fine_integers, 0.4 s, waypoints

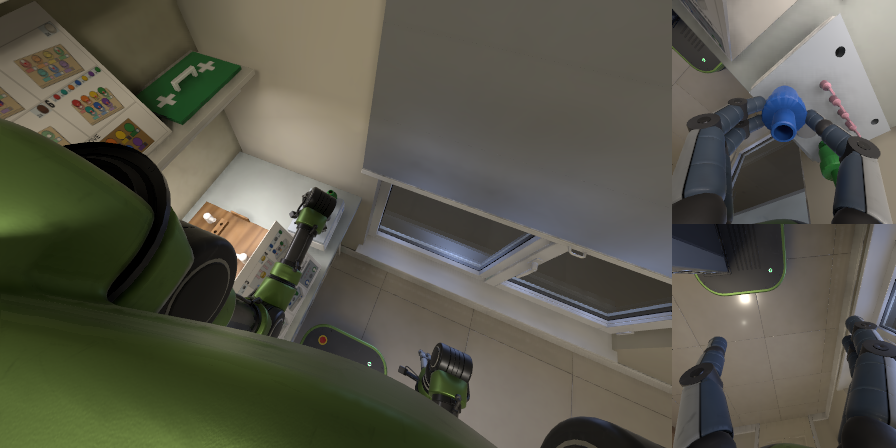R 152 -219 70, 11 0 -99, 99 0 11, 126, tips 0 -75 146, 12 74 147, -12 74 147. L 468 284 154, -1 -1 -100, 67 75 -2, 41, tips 0 30 145, 12 -28 146, -12 -28 147. Base. Head 25 62. Camera 90 28 991, 43 20 -88, 42 -91 0
15212,-21905,6968,21616,21705,1154,12610,0,-7486,14558,1151,7366,14673,-1152,7366,14673,46789,28375,15368,-11155,-29291,260,4087,0,3037,14483,1151,-2761,14594,-1151,-2760,14654,0,0,0,4358,10817

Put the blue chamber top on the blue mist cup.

15186,-21946,6967,21615,21703,1177,12610,0,-7483,14560,1151,7360,14675,-1151,7360,14675,46712,28420,15330,-17553,-26066,24,4340,0,3185,14500,1152,-2979,14621,-1152,-2987,14654,-4,-8,0,4370,10817
